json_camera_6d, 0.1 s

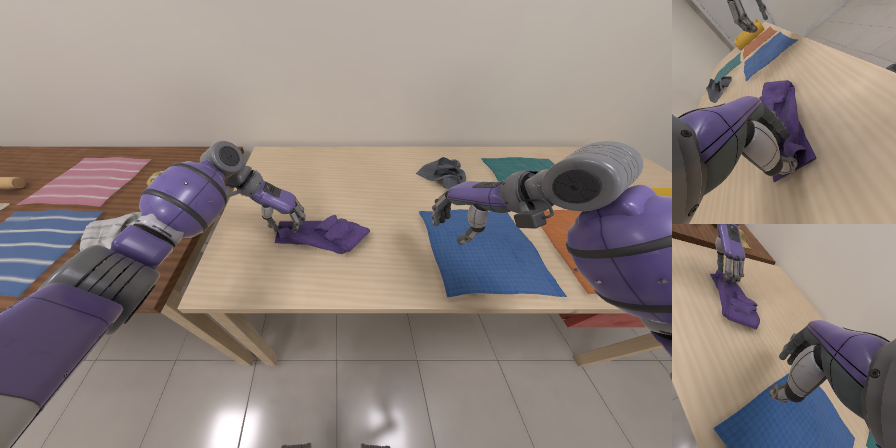R 240 10 471, -1 67 75, -50 -65 57, 44, tips 15 17 124, 21 76 126, 4 76 126, -13 77 122. L -138 10 610, -1 67 74, -100 0 -1, 34, tips 15 -22 124, 21 -70 125, 4 -72 125, -13 -72 121. Base. Head 0 48. Camera 1290, 0 -67 -74
{"right": {"position": [0.240, 0.010, 0.471], "rotation": [-0.864, 0.372, -0.339, -0.503, -0.646, 0.574], "gripper": 0.044, "thumb": [0.015, 0.017, 0.124], "index": [0.021, 0.076, 0.126], "middle": [0.004, 0.076, 0.126], "ring": [-0.013, 0.077, 0.122]}, "left": {"position": [-0.138, 0.010, 0.610], "rotation": [0.000, 0.741, -0.672, -1.000, -0.005, -0.006], "gripper": 0.034, "thumb": [0.015, -0.022, 0.124], "index": [0.021, -0.070, 0.125], "middle": [0.004, -0.072, 0.125], "ring": [-0.013, -0.072, 0.121]}, "base": [0.000, 0.000, 0.000], "head": [0.002, 0.837]}

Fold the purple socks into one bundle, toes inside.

{"right": {"position": [0.240, 0.010, 0.471], "rotation": [-0.864, 0.372, -0.339, -0.503, -0.646, 0.574], "gripper": 0.044, "thumb": [0.015, 0.018, 0.124], "index": [0.021, 0.076, 0.126], "middle": [0.004, 0.076, 0.126], "ring": [-0.013, 0.076, 0.122]}, "left": {"position": [-0.139, 0.013, 0.613], "rotation": [0.001, 0.741, -0.671, -1.000, -0.005, -0.006], "gripper": 0.034, "thumb": [0.015, -0.021, 0.124], "index": [0.021, -0.071, 0.125], "middle": [0.004, -0.072, 0.125], "ring": [-0.013, -0.072, 0.121]}, "base": [0.000, 0.000, 0.000], "head": [0.002, 0.837]}
